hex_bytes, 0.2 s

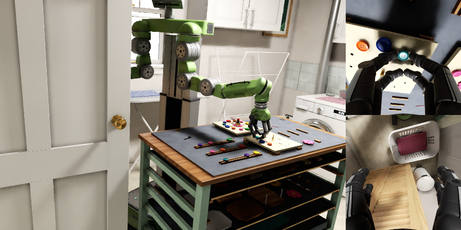R -574 418 1747, 0 100 0, 34 0 -94, 126, tips 18 -74 147, 18 74 147, -18 74 147, -18 -74 147. L 461 465 1368, 13 98 13, -67 0 74, 20, tips 18 18 147, 18 -18 147, -18 -7 144, -18 8 144. Base. Camera 522, 2 27 96, 100 -6 0

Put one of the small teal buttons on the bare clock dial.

8008008008008008000008008008008008008008008008008008008007DB7FA7AA81B8467FCCBF8008108008007DA7F38007D2802800830802800800800
